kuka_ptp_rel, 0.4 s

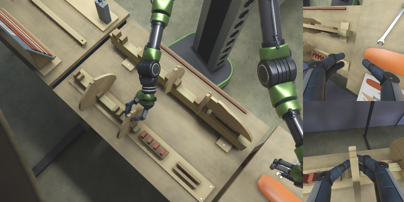R joints -45 42 33 33 -20 77, 665 295 175, 76 11 -64, 19 -98 6, 6, tips 0 -12 144, 12 11 146, -12 11 146. L joints 71 51 45 -11 -85 -142, 300 817 261, 11 -41 -91, -32 85 -42, 41, tips 0 29 146, 12 -29 147, -12 -29 147. Torso joints 725. Base. Camera 783 665 1424, -18 -29 -94, -84 54 -1

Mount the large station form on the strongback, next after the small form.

R: PTP_REL {A1 0.00, A2 -4.34, A3 16.65, A4 -10.21, A5 -10.89, A6 11.50}
R: GRIP(0.0)
L: GRIP(40.8)
